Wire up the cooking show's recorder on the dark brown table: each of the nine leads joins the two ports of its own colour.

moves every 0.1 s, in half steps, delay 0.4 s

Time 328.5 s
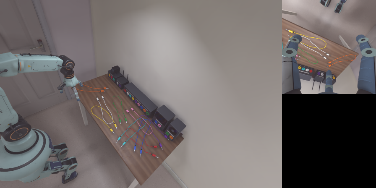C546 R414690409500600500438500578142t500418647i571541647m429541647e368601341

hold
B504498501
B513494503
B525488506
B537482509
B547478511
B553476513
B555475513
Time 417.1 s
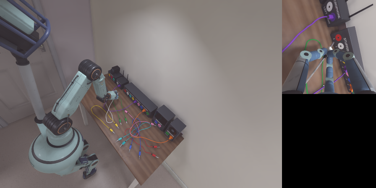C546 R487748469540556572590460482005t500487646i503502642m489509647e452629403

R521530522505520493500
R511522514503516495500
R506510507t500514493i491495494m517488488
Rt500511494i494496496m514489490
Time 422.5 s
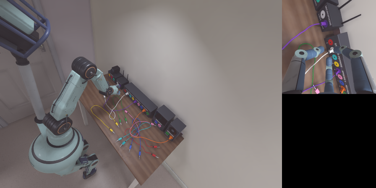C546 R488735474534560572591461490029t500477647i519511646m481511647e447620394

R446546486492462502500
R452552488492462502500
R459558489492464502500
R472562492492468502500
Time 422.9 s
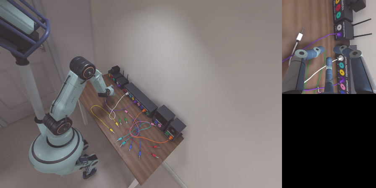C546 R473737469513565575591463517029t500477647i519511646m481511647e446618392

R485562497494472499500
R494550499496478499500
R498534500496484501500
R500516500
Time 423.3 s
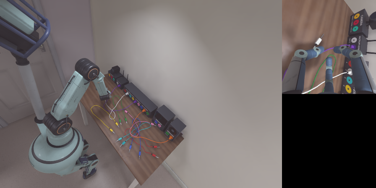C546 R460749466490570570582466546029t500477647i519511646m481511647e451624397

hold
hold
hold
R495502515
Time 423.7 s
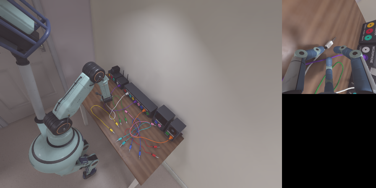C546 R458760465478573565573468561029t500477647i519511646m481511647e457632403

R488504529
R485512534500498498500
R487518532
R491524523
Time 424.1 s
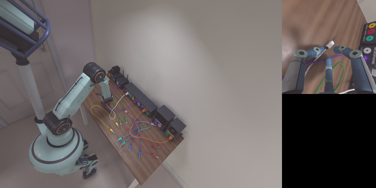C546 R458761465478573565573468561029t500477647i519511646m481511647e458633403

R496524511
R500516502
R500506500
hold
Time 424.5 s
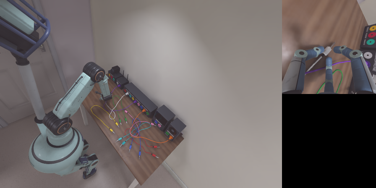C546 R455763472478573564572468562029t500477647i519511646m481511647e456635407

Rt500499500m499500500
Rt500505500i496497500m505496500
R500504500t500511500i490494500m510494500
R500506500t500505500i497498500m503498499
Rt500505498i492496497m508495496
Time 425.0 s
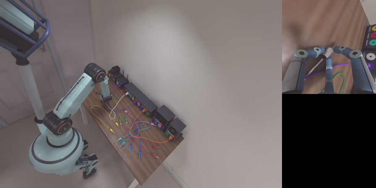C546 R455766473478573564572468562028t500478646i519511646m481511647e457638409

Rt500509496i488493494m513491493
R500502500i489494495m512492494
Rt500507497i494496497m510493495
Rt500509496i493496496m512492493
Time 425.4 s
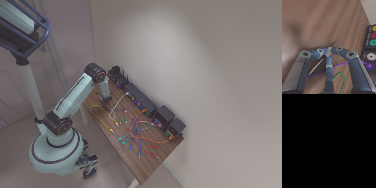C546 R455767473478573564572468562015t500485647i513508646m486509647e457639410

Rt500510495i492495495m513490492
Rt500512494i490494494m515489491
Rt500513493i489493493m517488489
R500502500t500515492i486492491m520486487
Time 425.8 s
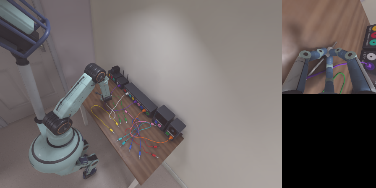C546 R455767473478573565572468562010t500486646i508505644m488509646e457639410

R500492498500502500500i487492492
R501478496500504502500
R501456494502512502500
R502436491504520501500t500511495i496497498m514490491
R502418491506524501500
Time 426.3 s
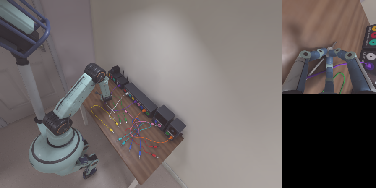C546 R455767473478573565572467561007t500486646i505504642m489509646e457639410

R502406491508528500500
R501402494508528500500
R499400496508528500500
R498398500510530500500
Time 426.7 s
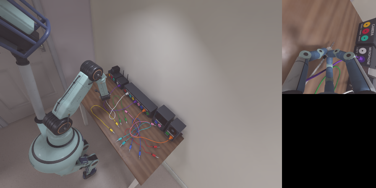C546 R455756472484571569579467552006t500486646i503502641m489508647e453631405

R499404506508530498500t500512494i495497497m515489490
R505428530507528496500t500514493i493496496m517488489
R509454557510530498500t500515492i491494494m519487487
R512506573508530498500t500516491i490494493m520487486
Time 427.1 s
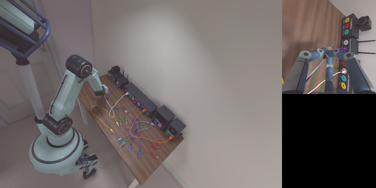C546 R456736471498567574587465535006t500486646i503502641m489509647e442616391

R513546575507530496500t500514493i492495495m518488488
R514568571507530496500t500515491i491494493m520487486
R515576566509530496500t500515492
R515580566509530494500
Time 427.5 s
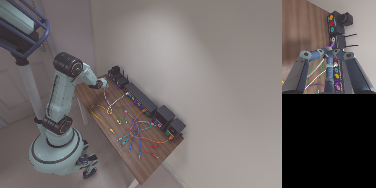C546 R457720479518561577592462509005t500486646i503502641m489509647e433609384

R517580566506530492500i491494494m520486486
R522578563506530492500
R526576560509530494500
R527562547507530494500
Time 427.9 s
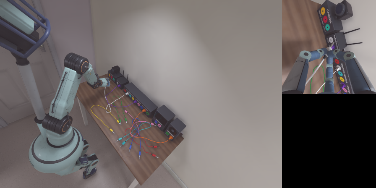C546 R461734494536556575591460487005t500487646i503502641m489509647e434621404

R526548533505526493500
R521534520505522493500
R513522513505516495500
R506510507t500513493i494496496m517488488
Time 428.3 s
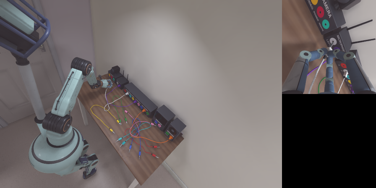C546 R466750508554551567584458465005t500487646i503502641m489509647e432640423

R502504502t500510495i497498499m515489491
R502500500500500500500
hold
R500500500i496497498
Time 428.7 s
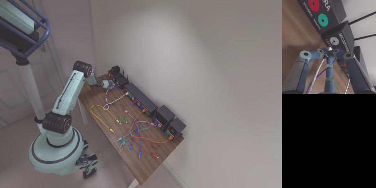C546 R470756512564547560576456453005t500487646i503502641m489509647e429652431

hold
hold
hold
R500500500498502500500
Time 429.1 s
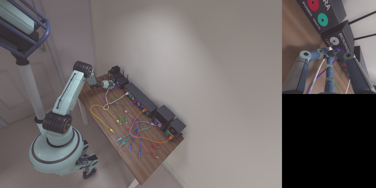C546 R470757512565547560576456452006t500486646i503502642m489509647e429653431

R500498502497508503500
R499496504495512505500
R501498506495512507500
R504498507495510507500
R506500507
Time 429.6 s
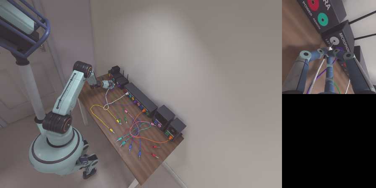C546 R470757512565547559576456452006t500486646i503502642m489509647e429653431

R508500506
R510500506
R510500508
R508500508
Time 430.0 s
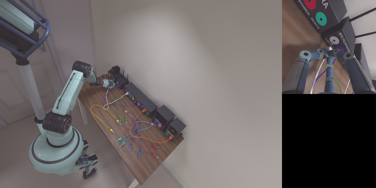C546 R470756513567552553574457448006t500486646i503502642m489509647e428653431

hold
hold
hold
R500500502
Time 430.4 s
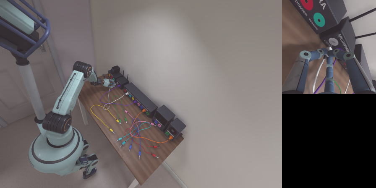C546 R472756515568553552573457447006t500486646i503502642m489509647e429654432

R508500506
R513500511
R516500515
R518500516t500511495i495497497m516488489
R520500518500500500500t500513494i493496495m518487487
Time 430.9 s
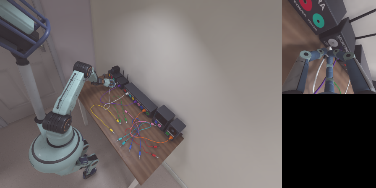C546 R473756516568553552573457447006t500486646i503502642m489509647e429654432

R520500518t500514493i491495494m520486486
R520500518t500515492i491495494m521486485
R518502515
R513502511
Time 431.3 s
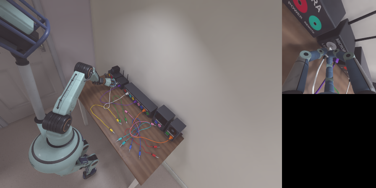C546 R476756518568553551573457447005t500486646i503502641m488508647e430656432

hold
hold
R507502505
R503502503
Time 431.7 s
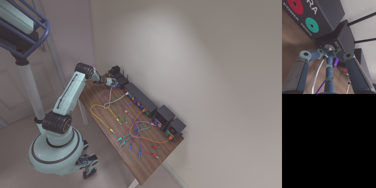C546 R478756520568553551573457447005t500487646i502502641m488508647e431657432

R500502500
R497502497
R497500497
Rt500510495i495498497m515489490
Rt500511495i493497496m516487489
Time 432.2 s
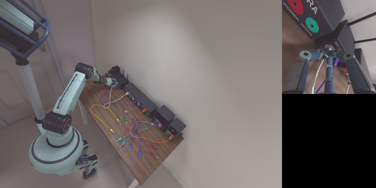C546 R477756520568553551573457447005t500487646i503502641m488508647e431657432

Rt500513493i492496494m518486487
R498500498t500511495i493496495m515489490
Rt500504498i498499498m505496497
R495496497t500499500i501501500m499501500
R490486494500502500500t500497500i503502501m497502500
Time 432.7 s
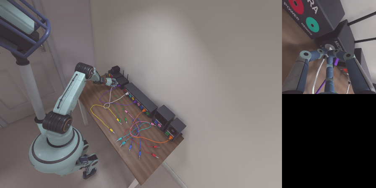C546 R477756519568553551573457447005t500486646i503502642m489509647e431657432

R485470489500506500500t500495500i505503501m496502500
R480446484498512500500t500491500i512506503m492502499
R482430482498516502500t500494500i512506504m494501500
R498412482498518502500i511506504
R517402486498518502500
R535398490498518502500i504502501
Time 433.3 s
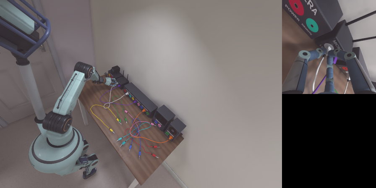C546 R476754519568553551573457446010t500484647i504503642m487511647e430654431

R546402494500518502500
R552404494500520502500
R553408490498520500500
R552414474498518500500
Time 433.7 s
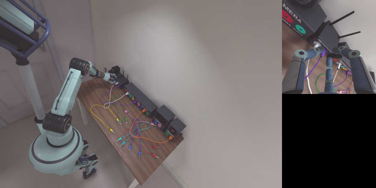C546 R475735514573554541566458437028t500477646i517510646m481512647e427642425

R550422456500518502500
R544436433500518502500
R538448416500518502500
R530464403500520500500
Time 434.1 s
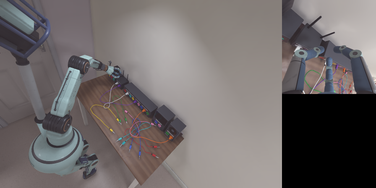C546 R486714512578555530557459429029t500477646i519511646m481512647e430635419

R520480399498520500500
R515490394498520502500
R511498395500520502500
R507504392500520502500
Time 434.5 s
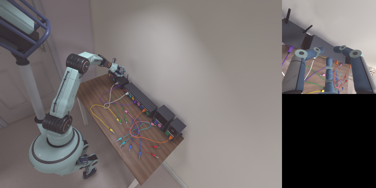C546 R495701501580557521549460423029t500477646i519511646m481512647e432626410

R503512395498518502500
R499518394498518502500
R495522397498520502500
R492528399500520502500
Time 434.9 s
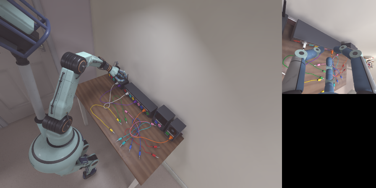C546 R500697475581557509537461416029t500477646i519511646m481512647e432617398

R488536400500520502500
R485540405498520502500
R481546408498520502500
R476554409500520502500
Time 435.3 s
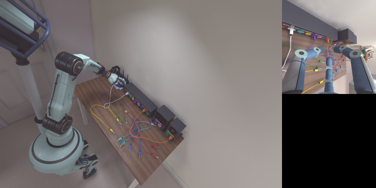C546 R500701452581559498526461412029t500477646i519511646m481512647e431611387

R473558414500518502500
R469564419501518504500
R468568423501520504500
R465572428500520502500
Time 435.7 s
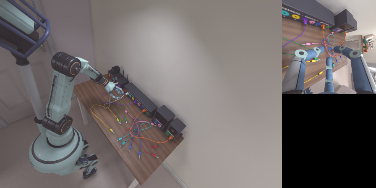C546 R498708433579560488515462409029t500477646i519511646m481512647e431608382

R464574430500518502500
R466574432500518502500
R466576432500520502500
R467580436500520502500
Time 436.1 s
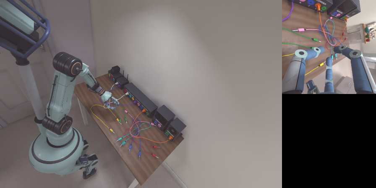C546 R491723412576561477502463407029t500477646i519511646m481512647e432610385

R471580443501518504500
R481576461501518504500
R489566480500518502500
R496552491502518502500
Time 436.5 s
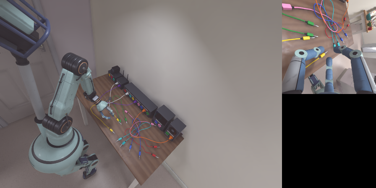C546 R483740396571562467489463408029t500477646i519511646m481512647e436617396

R500532498502514502500
R500516500
hold
hold
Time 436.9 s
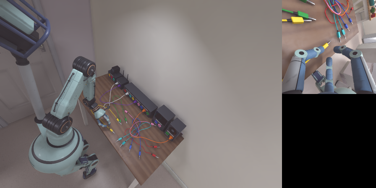C546 R479756387565563458477463410029t500477646i519511646m481512647e443630410

R515504493500502500500
R527508484
R532514478500504500500
R528518479
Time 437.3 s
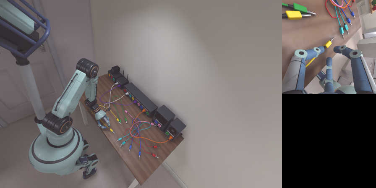C546 R479761387562564455472464411029t500477646i519511646m481512647e445634413

R519524485
R509526494
R504516499
R500506500
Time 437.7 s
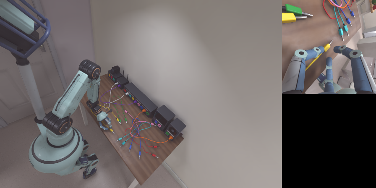C546 R482762385561564454471464411029t500477646i519511646m481512647e449636412

Rm499499500
Rt500499501
Rt500505501i495497501m505496500
R500502500t500511500i490494500m510493500
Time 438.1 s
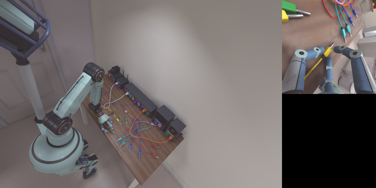C546 R486767382561564453470464412029t500478646i519511646m481512647e454640413

R500504500t500505500i496498500m503497500
R500504500t500508497i490494495m510494495
Rt500510494i487493492m514491491
Rt500509495i489494493m513491492
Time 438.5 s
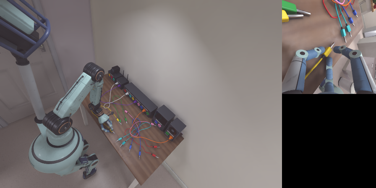C546 R486767382561564453470464412024t500481647i518510647m483511647e454641413

Ri494497497m510490494
Rt500510495i494496496m513488492
Rt500512494i492495495m515487490
Rt500513494i491494495m517486489
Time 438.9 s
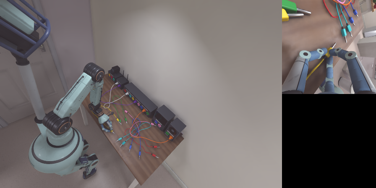C546 R486767382561564453470464412009t500486646i508504643m488509646e454641414

Rm516486489
R500500500t500515492i489493493m518484486
R500490500500498502500t500517490i487492491m521483484
R498476502500496500500t500519489i485491489m523481482
R495456505500490498500t500514493i493496496m517485488
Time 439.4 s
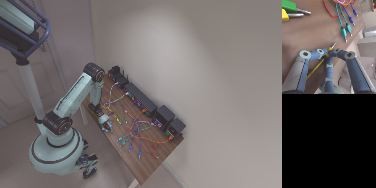C546 R486767382561564453470464412007t500487645i506503642m489509646e454641414

R490440510498484498500t500513493i495497497m516485488
R484424530498480498500
R478416550498480498500m516484488
R476420565497480497500t500515492i494497496m517483487
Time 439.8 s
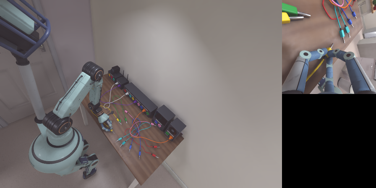C546 R486764382562564455472464411005t500487646i503502641m488508646e453638412

R474424576497480497500t500517490i492495494m519482484
R474430577498482498500t500519489i490494493m522481482
R475434579500482498500i489494492m523480481
R473436582499480496500t499520488
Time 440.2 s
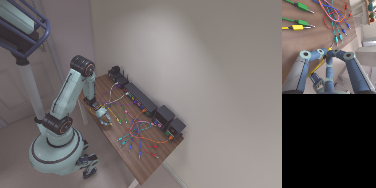C546 R482747391569563464485463408005t500486646i503502641m488508646e442624404

R472436586497480497500t499520488m522479480
R474440584497480497500
R474440586499480496500
R473444588500480498500
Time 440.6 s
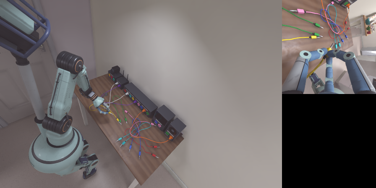C546 R476731408575561474498462407005t500487646i503502641m488508646e430614394

R471450591500480498500t499518489i493496495m520480482
R470456597499480496500t499517490i495497497m519481484
R469464597499480496500t499519489i493496496m520480482
R467474602502480498500t499521488i491495494m523478480
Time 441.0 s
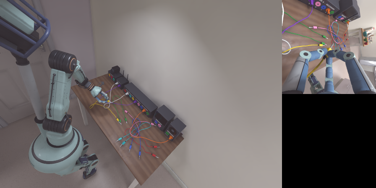C546 R470718427579559484511461409005t500487646i503502641m488508646e424610389

R469484599502480498500t499521487
R467496602499478496500t499521487m523478479
R468506604499478496500t499520488i492496495m522478480
R469516601502480498500
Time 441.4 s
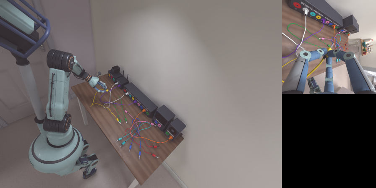C546 R463709448582557496523460411005t500487646i503502641m488508646e420610391

R469526599502480498500
R469538597502478498500t499521488
R470546595502478498500t499521488i493496496
R472554592502478498500t499520488
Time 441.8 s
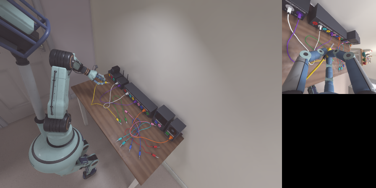C546 R456708468583555506534459415005t500487646i503502641m488507646e417616400

R475558588502478498500t499520488
R474562586502478498500t499520488i494497496m522477479
R474564586502478498500t499521488
R476566585502478498500t499521487
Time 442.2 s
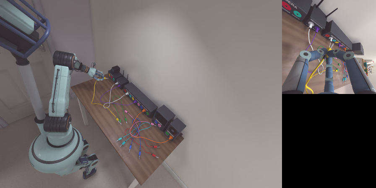C546 R449716492582554520546458422005t500487646i503502641m488507646e412626413

R480564582503480497500t499520488i495497497m522477480
R480566584503478497500t499520488
R484570585502478498500t499520488
R492572582502478498500t498520488i495498498m522477479
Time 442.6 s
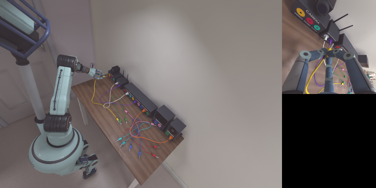C546 R443727509580552531556457429005t500487646i503502641m488507646e409640425

R501572576502478498500t498520488i496498498
R511560557503478497500t498520488
R521548538504478499500t498520488
R523534521502480500500t498520488
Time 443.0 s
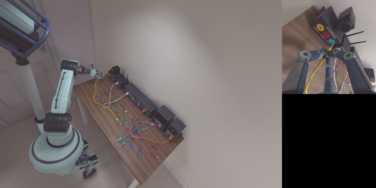C546 R438743530575550544565456438005t500487646i503502641m488507646e406657434

R517520513502486500500t498520488i496498498m522476479
R509512504502492500500t498518490i499499500m519478482
R502506502500496500500t498514492i503501502m515482487
R502500500500498500500t498515492m516482486
